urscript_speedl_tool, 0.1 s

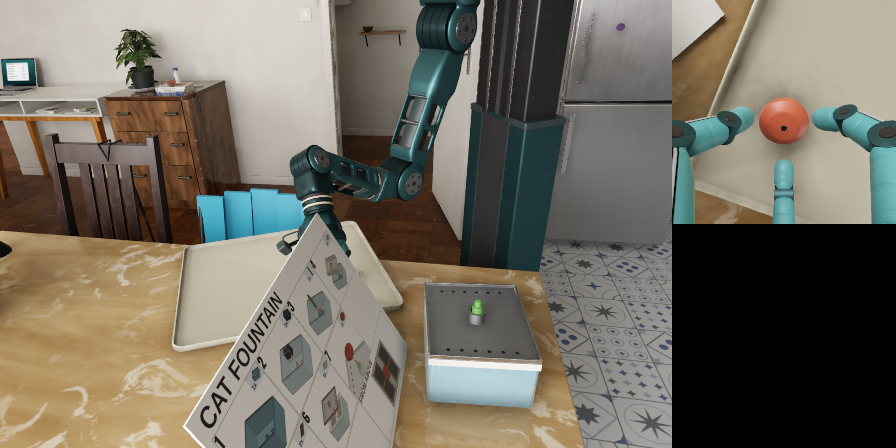R -54 542 796, -1 100 -1, -22 1 97, 56, tips 0 -37 152, 32 18 152, -31 18 152. Base. Camera 592, -3 46 89, 100 6 0

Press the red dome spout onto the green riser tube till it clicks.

speedl(in_tool([0.000, -0.002, 0.062, 0.00, 0.00, 0.00]), a=5)
rq_move(177)
set_thumb([0.000, 0.000, 0.000])
set_index([0.000, 0.000, 0.000])
set_middle([0.000, 0.000, 0.000])
set_base([0.000, 0.000, 0.00])
